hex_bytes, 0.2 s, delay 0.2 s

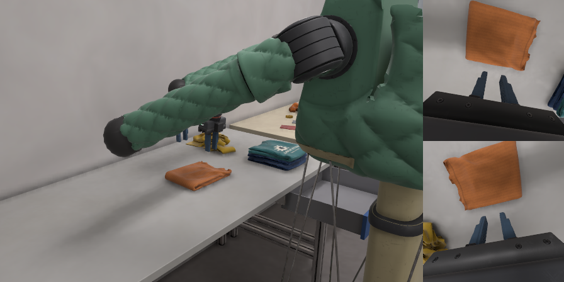R -125 514 1631, 5 100 -5, -68 0 -73, 28. L 0 514 1513, -5 100 5, 69 0 73, 28. Base. Camera 1473, 0 31 95, 100 0 0

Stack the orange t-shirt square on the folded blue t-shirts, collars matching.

7FD8FF7FC807800801BE07EE7077F27F78017FFBE78007FE7FD
